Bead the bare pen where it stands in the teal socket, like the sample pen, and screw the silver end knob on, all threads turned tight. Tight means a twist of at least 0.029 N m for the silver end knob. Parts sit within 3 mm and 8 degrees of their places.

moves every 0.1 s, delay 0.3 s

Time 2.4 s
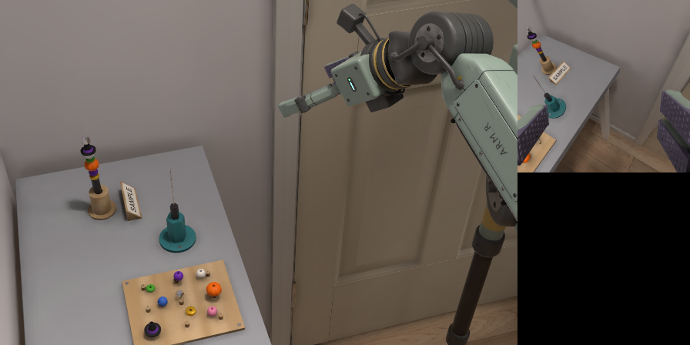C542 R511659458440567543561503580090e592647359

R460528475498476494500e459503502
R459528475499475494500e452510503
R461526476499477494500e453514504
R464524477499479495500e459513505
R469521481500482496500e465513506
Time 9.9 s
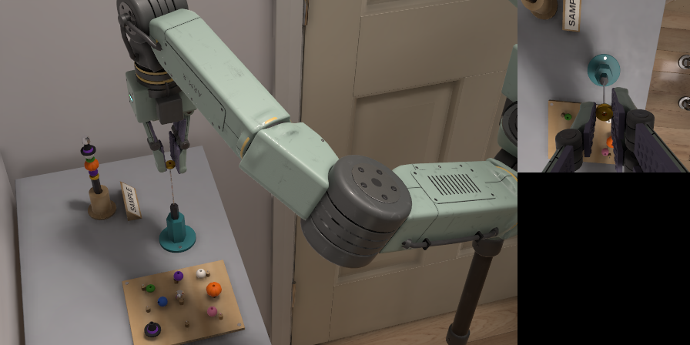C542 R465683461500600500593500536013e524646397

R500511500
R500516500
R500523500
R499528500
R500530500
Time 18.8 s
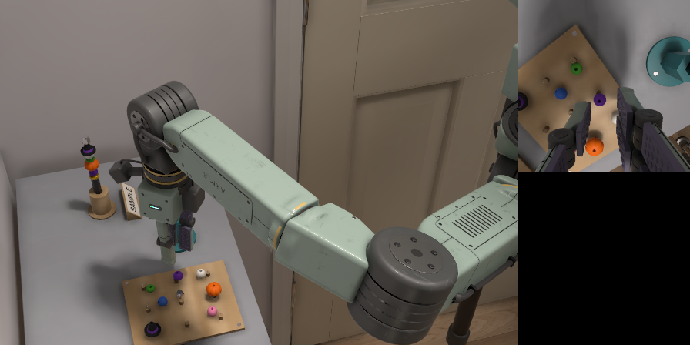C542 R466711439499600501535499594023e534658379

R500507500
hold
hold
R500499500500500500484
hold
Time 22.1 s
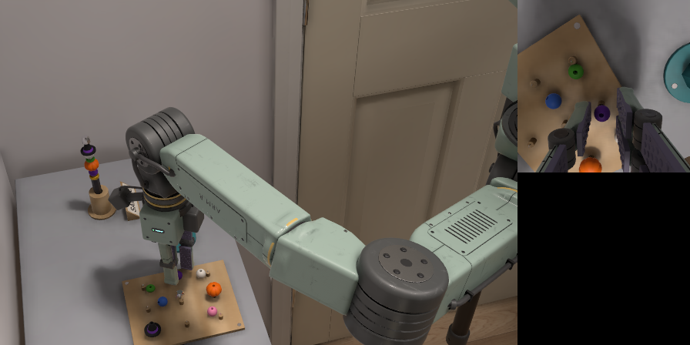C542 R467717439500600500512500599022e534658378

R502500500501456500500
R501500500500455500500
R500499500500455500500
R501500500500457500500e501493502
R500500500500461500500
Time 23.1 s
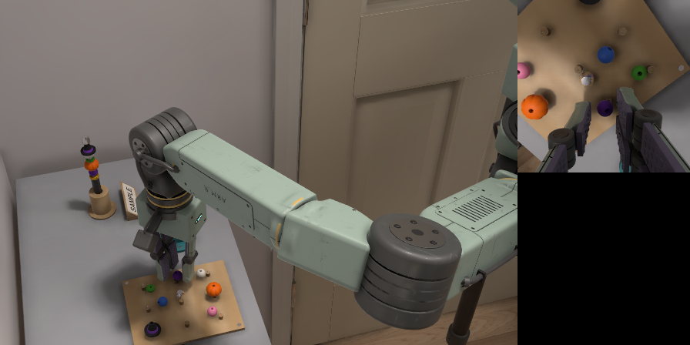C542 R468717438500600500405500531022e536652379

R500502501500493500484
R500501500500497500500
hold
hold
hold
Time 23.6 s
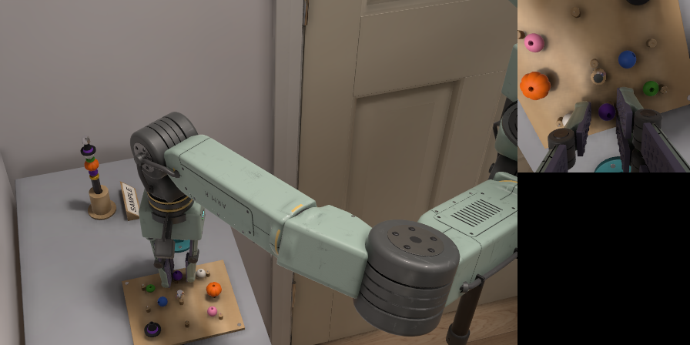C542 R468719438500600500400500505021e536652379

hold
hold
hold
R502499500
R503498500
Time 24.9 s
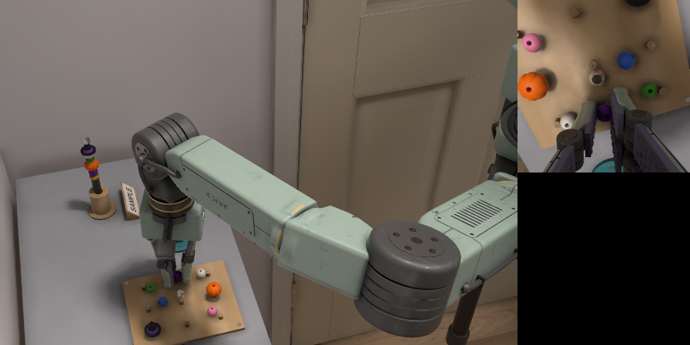C542 R468719438498600500400498505012e536652378

R509491500
R509490500
hold
R509490500
hold
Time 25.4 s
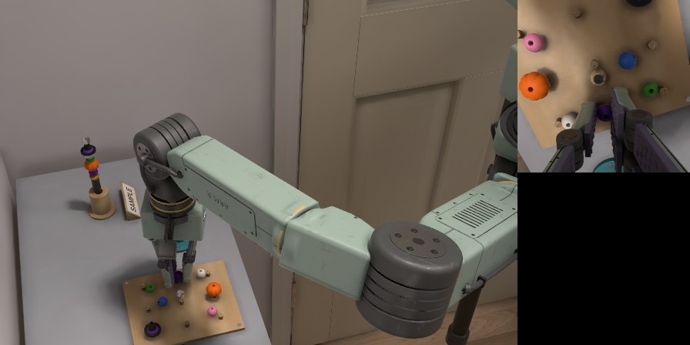C542 R468719438498600500400498505012e537651378

hold
R509491499500505500500
R510492498500510503500
R510492497500513505500
R511493497501514506500
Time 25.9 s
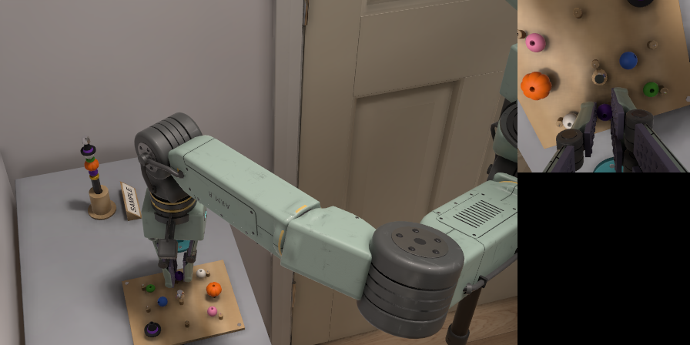C542 R468719438496600501401496509012e538651377

R511493496502514508500
R511494495502513509500
R511497494502511509500
R507503495503508510500
R501503498503505509500
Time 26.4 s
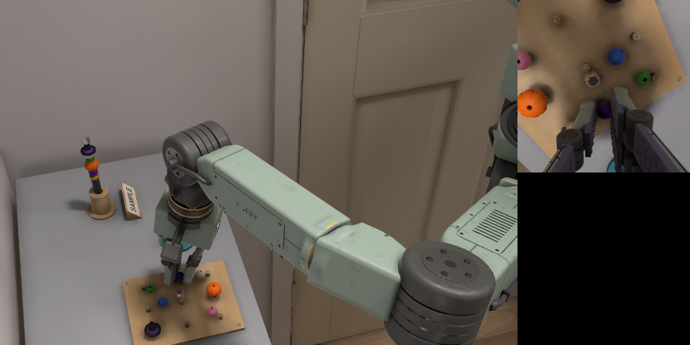C542 R470717437481598506406480529005e547653370

hold
hold
R500500500500500500500
hold
hold
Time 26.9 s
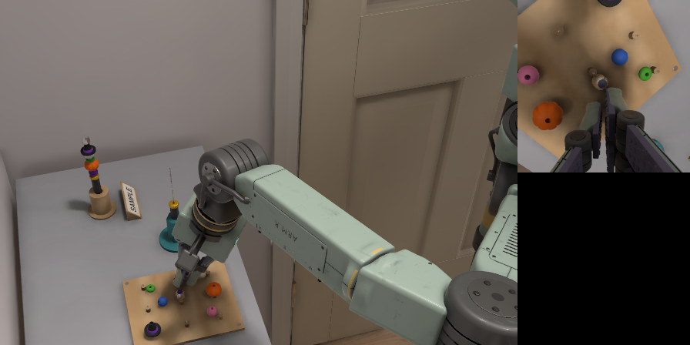C542 R472718436470595512412468536002e554656365

hold
hold
hold
hold
hold
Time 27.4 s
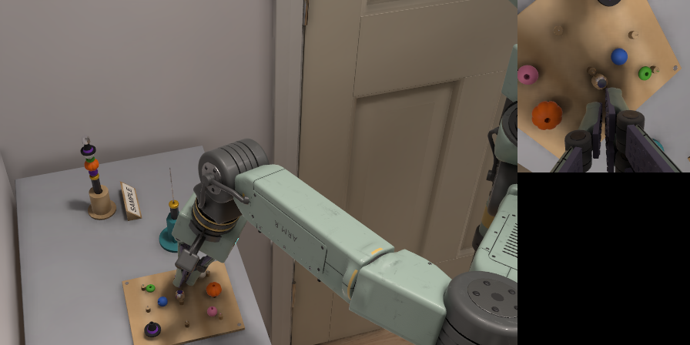C542 R472718436470595512412468536002e554657365

hold
hold
hold
hold
hold
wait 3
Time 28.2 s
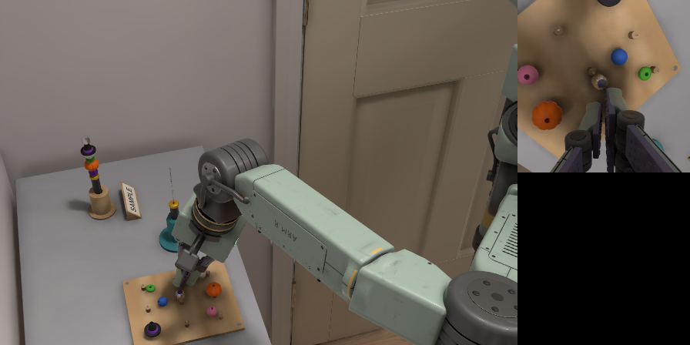C542 R472718436470595512412468536002e554656365

hold
hold
hold
hold
hold
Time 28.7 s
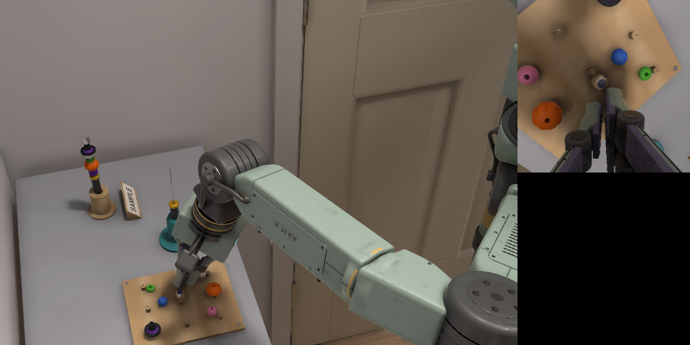C542 R472718436470595512412468536003e554657365

hold
hold
hold
hold
R501496500500500499521
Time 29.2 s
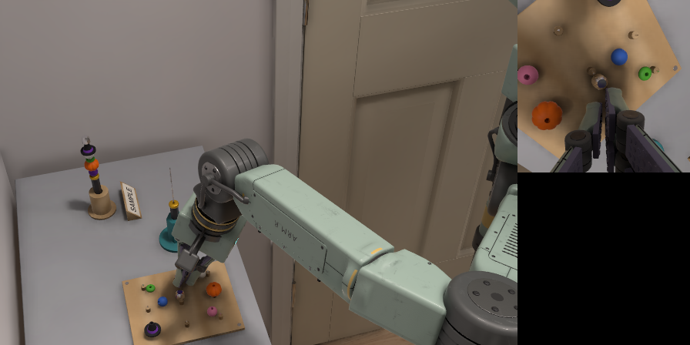C542 R472718436470595512412468536003e554656365

R501492500499499498500
R499492501498497496500
R497496502497495493500
R496498503497494491500
R495498503497494490500
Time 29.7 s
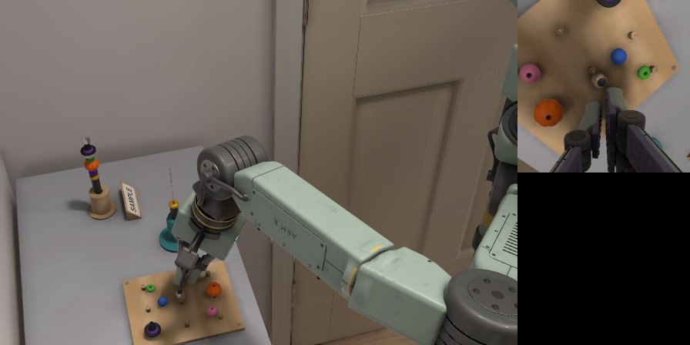C542 R472716436472595511411470535009e553654366

R495498503497494490500
R495498503497494490500
R496498502497494490500
R496498502498494491500
R497499502499495493500
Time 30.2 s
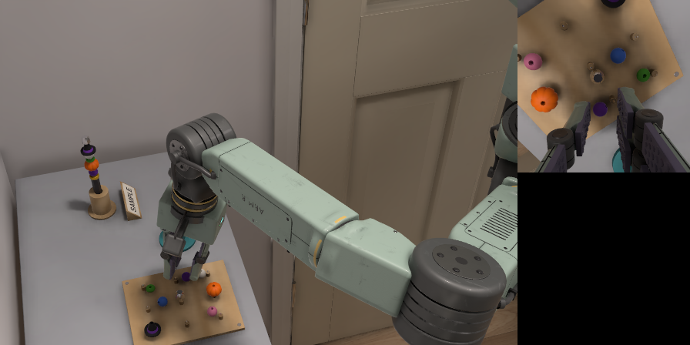C542 R470715437488599503404487526023e542651374

R498499501499497496500
hold
hold
hold
hold
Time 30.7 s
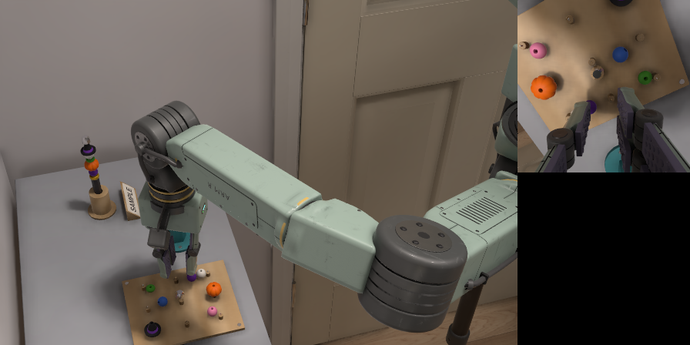C542 R468714438500600500402500519023e537650379

hold
R500500500499502500496
R500500500499504500500
R501500501498508500500
R502500501497511501500
R503499502496515501500
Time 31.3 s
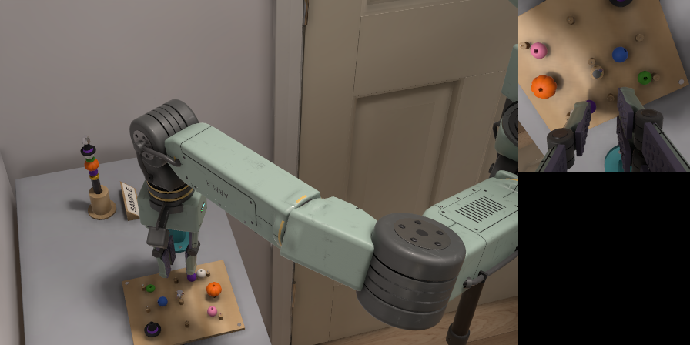C542 R468714438500600499402500520020e537650379

R503499502496517502500
R503499502495519502500e498510497
R504499501495519503500e498515495
R504500501495519503500
R504499501496519503500
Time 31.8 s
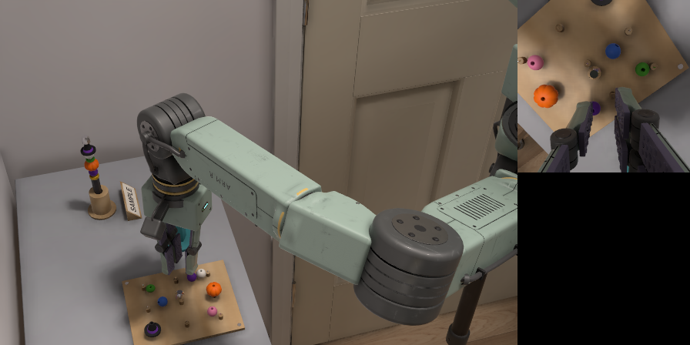C542 R470714439497600494410500543019e536650380

R504499502496519503500
R503499501496519504500
R503499501496519504500
R504499501497519504500
R504500501498516503500
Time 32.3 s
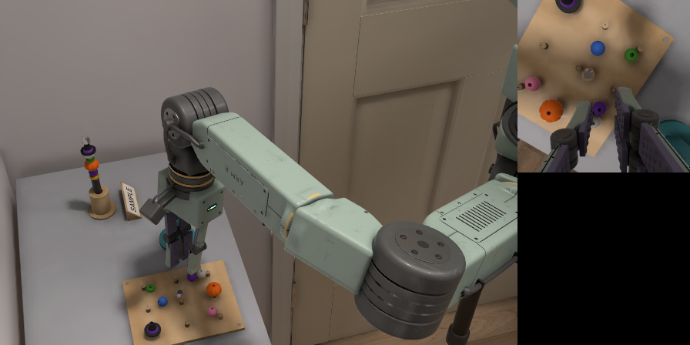C542 R472713440488599488430500572019e538652377

R503500500498513503500
R501500500499509502500
R501500500500505501500
R501500500500502501500
hold
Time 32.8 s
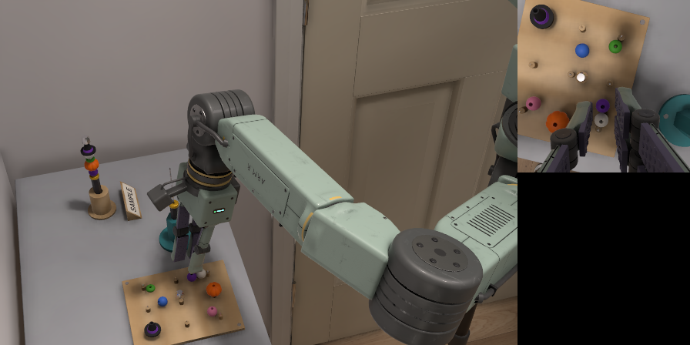C542 R473713440477597488455500589019e541652375

hold
hold
R499504499
R498509499
R496515499
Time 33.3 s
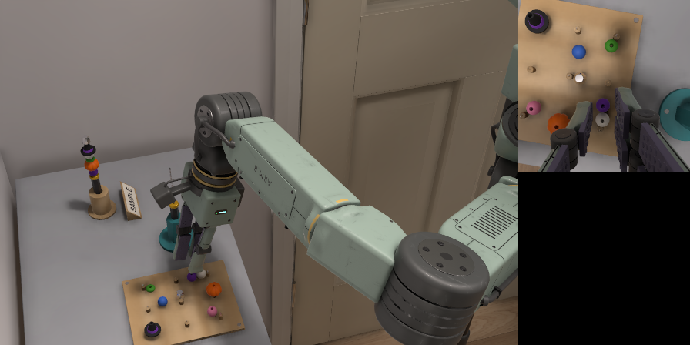C542 R474713440476596489457500590019e542652374

R496517498
R497514498
R498509499
hold
hold
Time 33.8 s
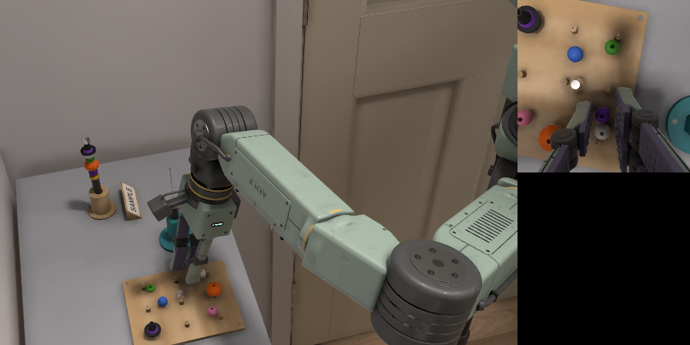C542 R472720439476597489457500590019e540655374

R500501499500500500490
hold
hold
R500500500
hold
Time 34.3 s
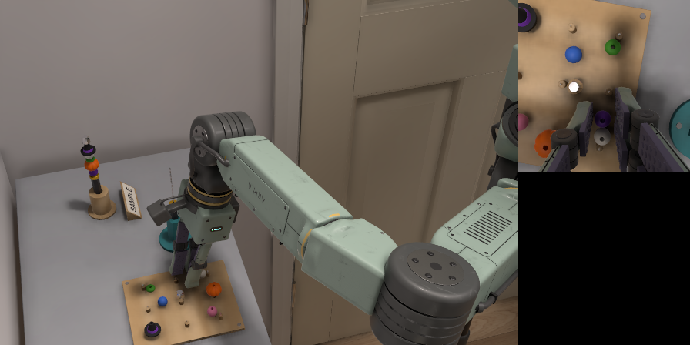C542 R472721439477597489457500590015e540656374

hold
R500495500
R500488500
R500475500
R500464501500501499500
R499453502500503500500
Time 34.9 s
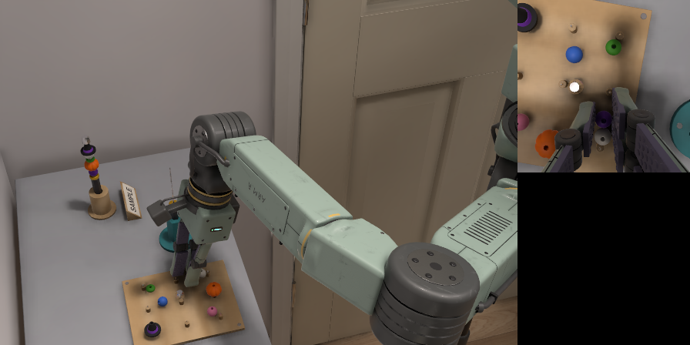C542 R472718439476597489457500590014e541655374

R499448505500506500500e502483506
R498445508500510500500
R497447512500513499500
R497450514500517500500
R497459516500518500500
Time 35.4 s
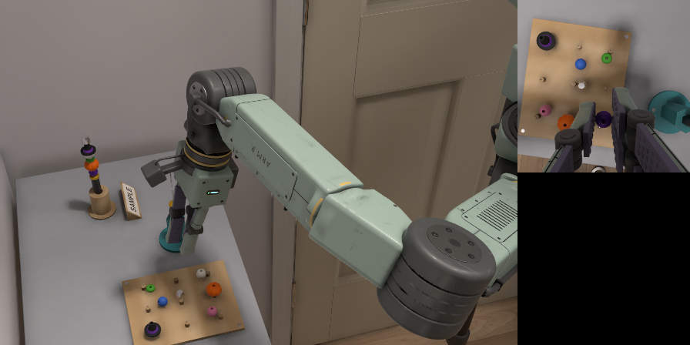C542 R472697441476597491463500593014e542646376

R495471522500519500500
R494485528499517500500
R494502531499511500500
R494514531500506500500
R495516523501503500500
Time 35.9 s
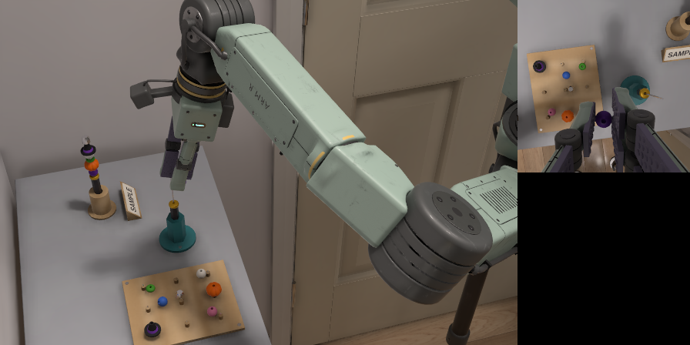C542 R470676450475597498493500600014e538640383

R497512514
R499505506
hold
hold
hold
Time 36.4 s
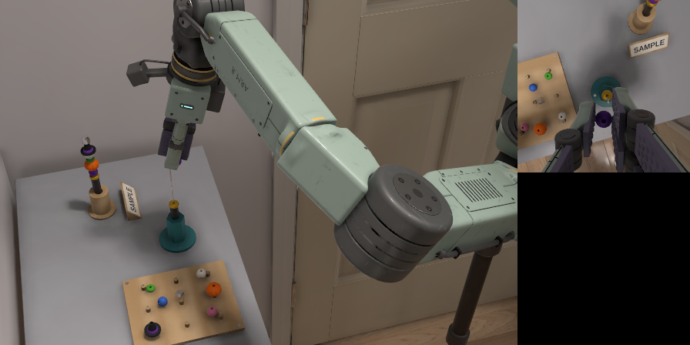C542 R467681461475597500501500600014e532642388

hold
R496501500
R492502500
R492503501
R495503501
R498503501
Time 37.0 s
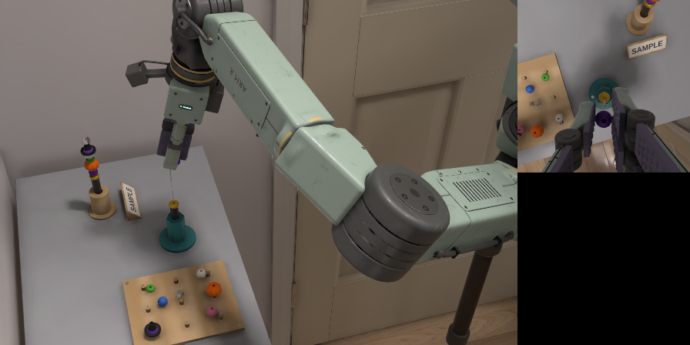C542 R466682461475597500501500600014e531642389

R499503500
R500505500
R500507500
R500515500
R500522500e497513495
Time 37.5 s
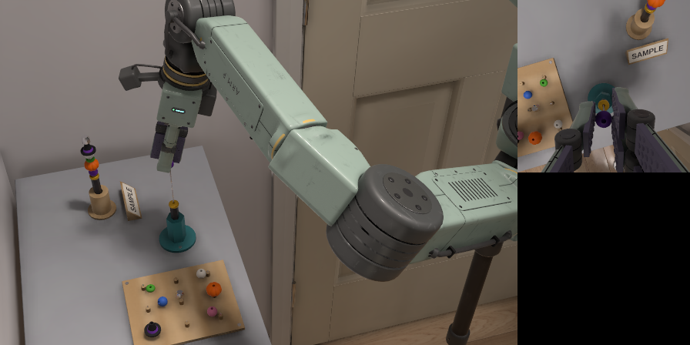C542 R464683462475597500501500600014e531643389

R500531500
R500535500
R500530500
R501519500500500501510
R501509500500500501509
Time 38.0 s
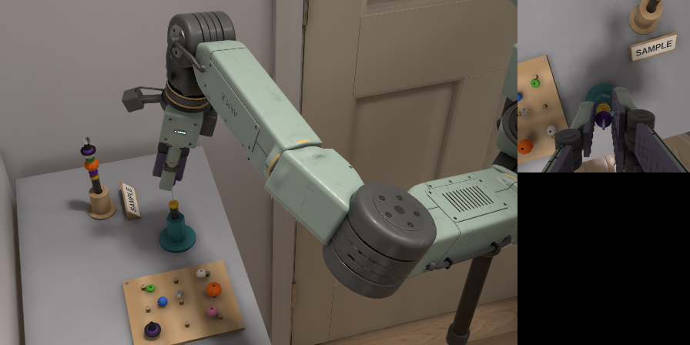C542 R464696462475597500501500600014e529649387

hold
hold
hold
hold
R505498500
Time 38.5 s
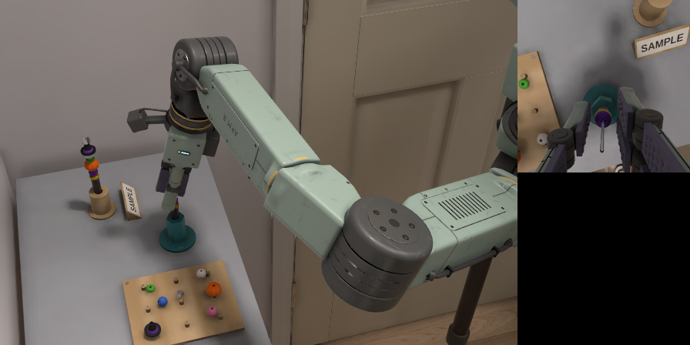C542 R464701462474597500501500600023e529651386

R511496499500500500509
R520494496500499501500
R526495491500497503500
R525502482500492506500
R519510474499488509500
R515515470499485511500
R515517468498485511500
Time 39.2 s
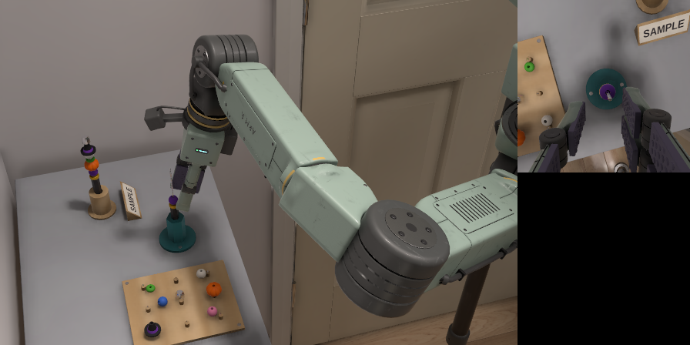C542 R473699459471596499498500600032e537649380

R515517468497485511500e523507480
R515516469497485511500e516519482
R513515472497486510500e513517485
R511513476497488508500
R507508484497492505500
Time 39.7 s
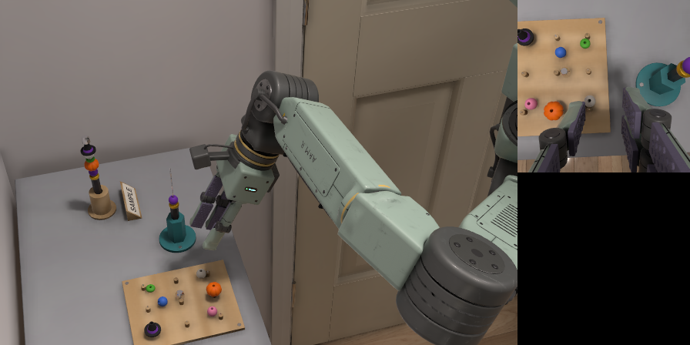C542 R482707443454588487472500596032e549651369

R505505490498495503500
R502502496499498502500
hold
hold
R498504499
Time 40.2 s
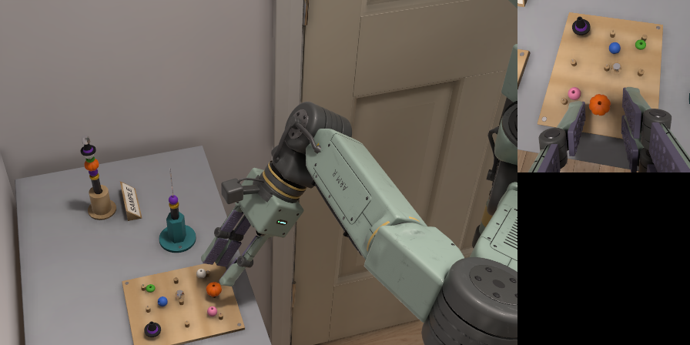C542 R486712434447581475457500590032e553653366

R495508497
R492513495
R490515495
R492512496
R495507498
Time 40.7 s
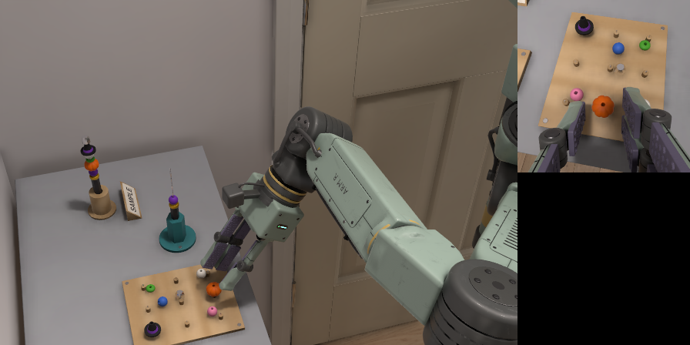C542 R484715433447581475457500590032e553655366

R498503499
hold
hold
R500499500500500500485
hold
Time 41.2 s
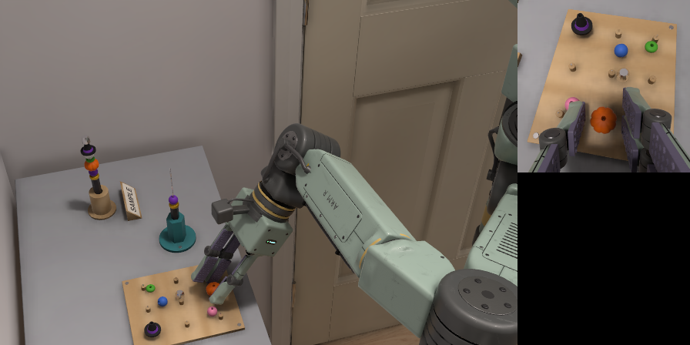C542 R482719431447581475457500590032e552657366

R500500500
hold
hold
hold
hold
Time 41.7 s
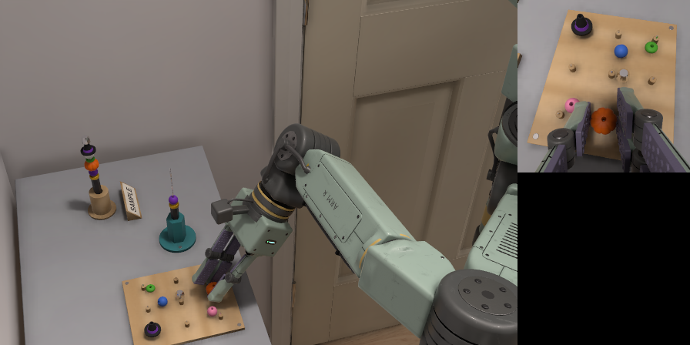C542 R482719432447581475457500590022e552657366

hold
R500495500
R500487501
R499475503500502500500
R497466507500505500500
R493462516500511500500
R490462525500516500500
R489462530500520500500
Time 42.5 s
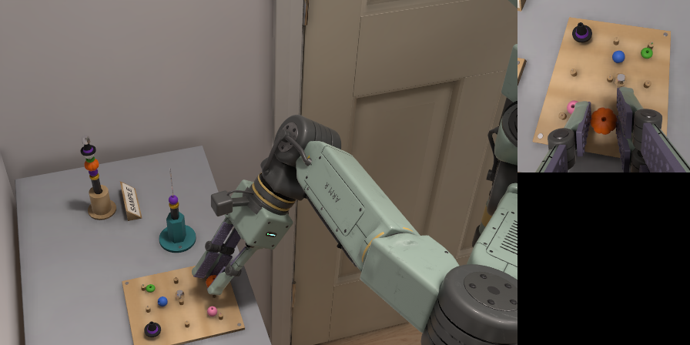C542 R482712432446581476459500591022e554653366

R489464530500520500500
R488465530500520500500
R488467530500520500500
R488472531500518501500
R488480529500514501500
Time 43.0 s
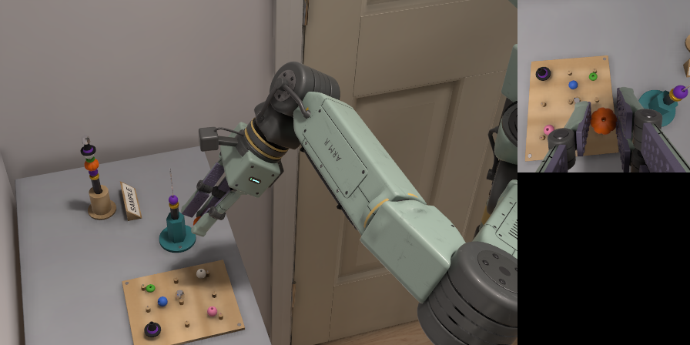C542 R476690447442581495492500600022e551649369

R490490523500509500500
R494497515501505500500
R497500507
R499501502
hold
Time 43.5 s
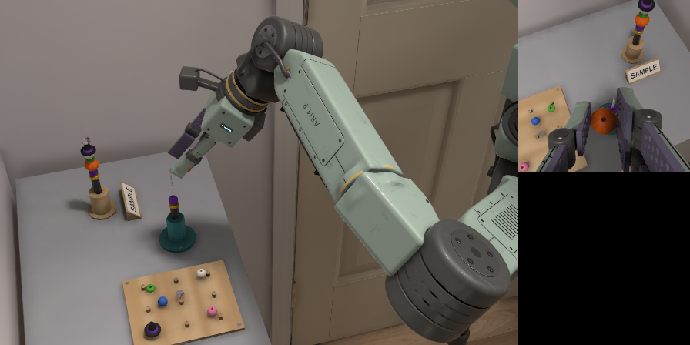C542 R471681460442581508514500599022e543647375

hold
R500500500
hold
R497500501
R490501501
R487502501
R489503501
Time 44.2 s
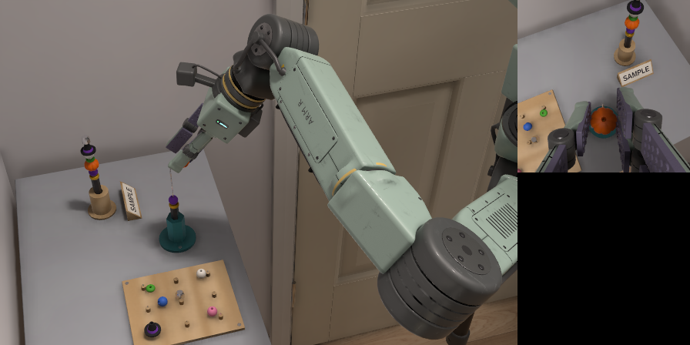C542 R470681461442581509515500599022e543648375

R494502501
R498503501
R500504500
R500506500
R500509500
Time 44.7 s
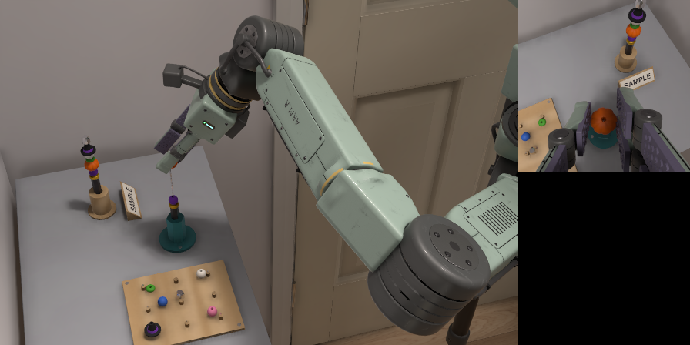C542 R466682462442581509515500599022e541648376

R500515500
R500522500
R500528500
R500526500
R500519500
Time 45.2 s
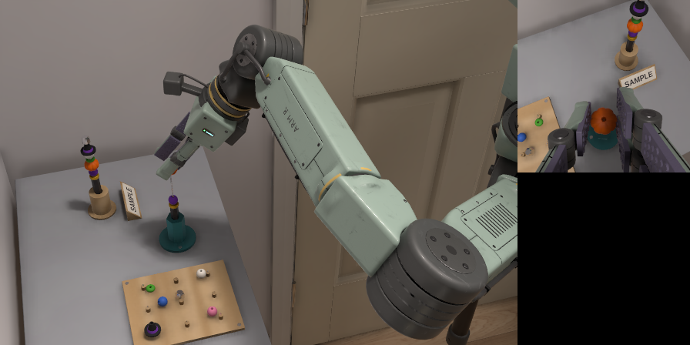C542 R465688462442581509515500599022e540651376

R500511500500500500510
hold
R501501500
hold
hold
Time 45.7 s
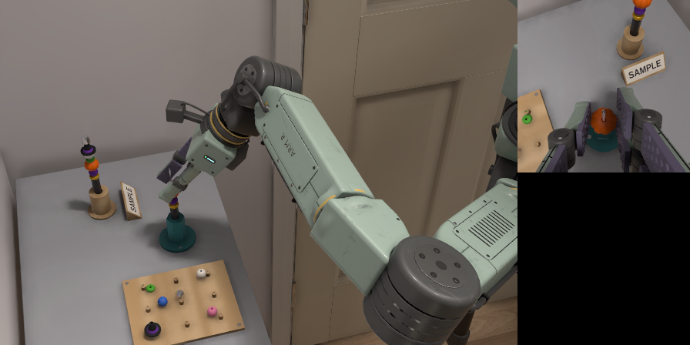C542 R465698462442581509515500599025e540655375

hold
hold
hold
R505500499
R511500498
R522500496
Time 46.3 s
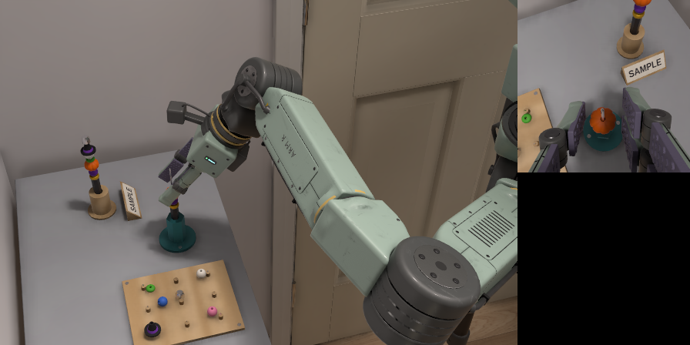C542 R466698462442581509515500599032e540655375

R529501493499501499488
R524505487499504495500
R511509481498508490500
R496512478497511486500e505515492
R487512479496511485500
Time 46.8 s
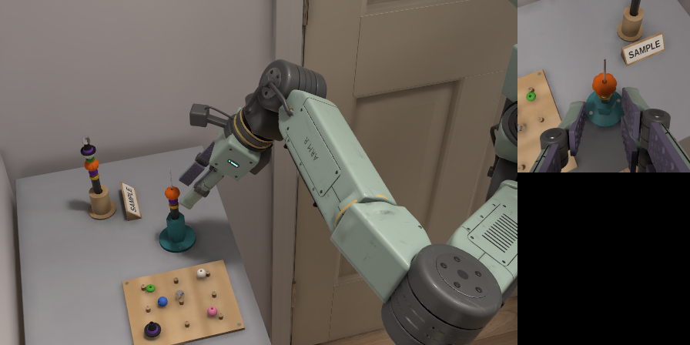C542 R476699458444582509517501599025e546655370

R482513479496511485500
R481513479495512486500
R481514478494512486500
R482513479493512487500
R482513479493512487500
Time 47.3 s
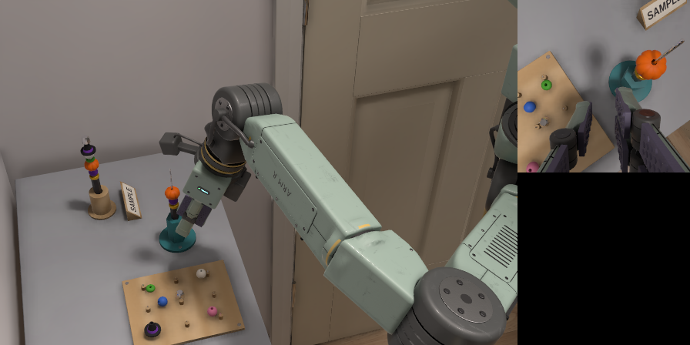C542 R470705447469594513537500593020e544661369

R483513480492511488500
R484512482492510489500
R487510485493508492500
R491506490496505495500
R494504494497503497500
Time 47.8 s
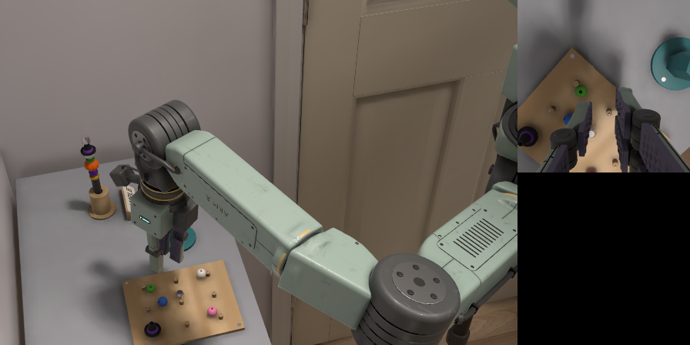C542 R461712437494600504555500583020e534662377

R497502498
hold
hold
R500500499500500500500
hold
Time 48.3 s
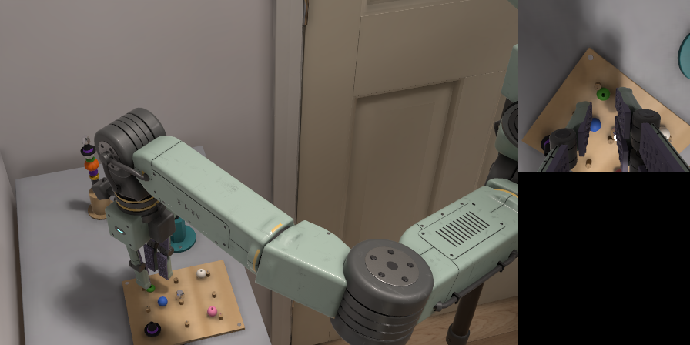C542 R458714434500600500560500580020e531662380

R500502500
R500506500
R500512500
R500518500
R501518500
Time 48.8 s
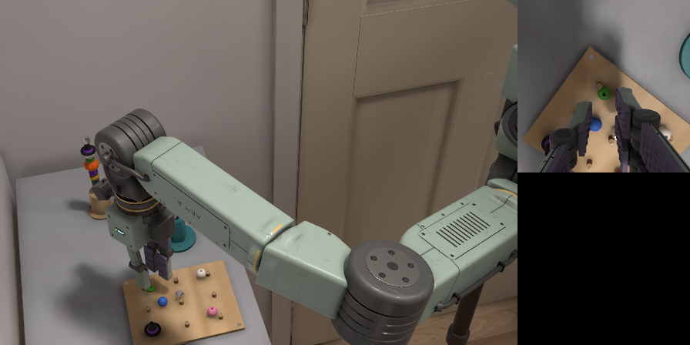C542 R458716433500600500560500580020e531662380

R501512500
R500506500
hold
hold
R500501500500500500489
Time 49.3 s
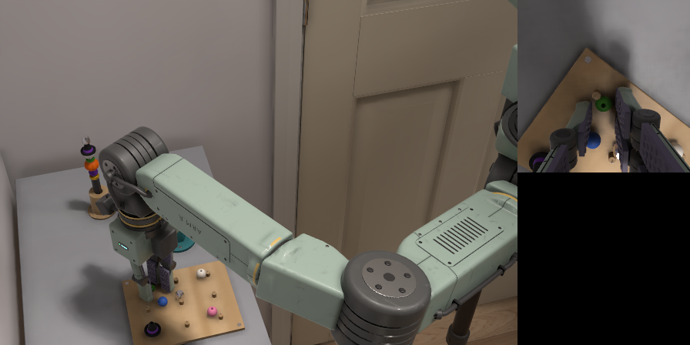C542 R459722433500600500560500580020e531665379

hold
hold
hold
hold
hold
R500501500500500500495
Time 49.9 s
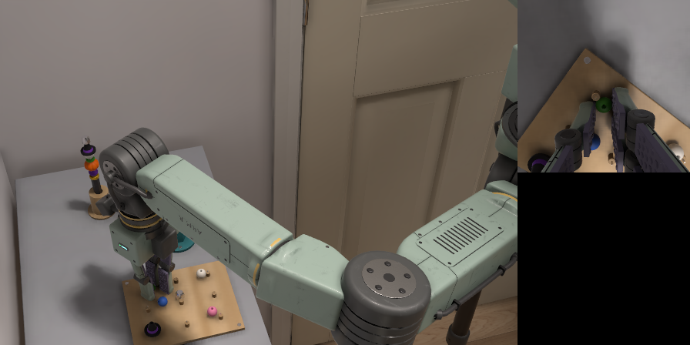C542 R459722434500600500560500580014e531665379

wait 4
R500496500
R500489500
R500476502
R501466504
R504457511
R506453517500501500500
